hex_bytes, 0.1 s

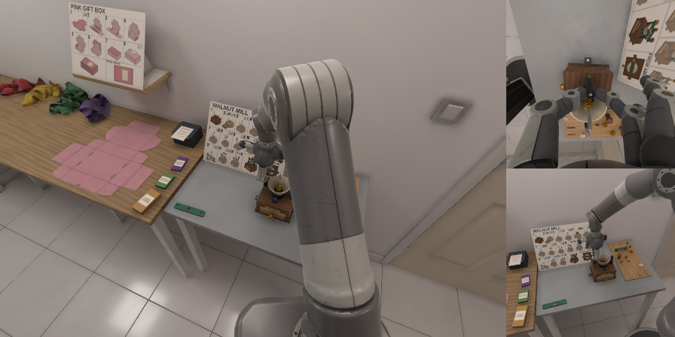R 51 716 617, 2 100 6, 37 -6 92, 12, tips 0 -19 176, 30 94 177, 0 17 178, -30 95 177. Base. Camera 900, 0 74 67, 100 0 0

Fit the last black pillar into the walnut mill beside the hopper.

8057FA860800800800FFF800800800800800800800800800800800800800800800
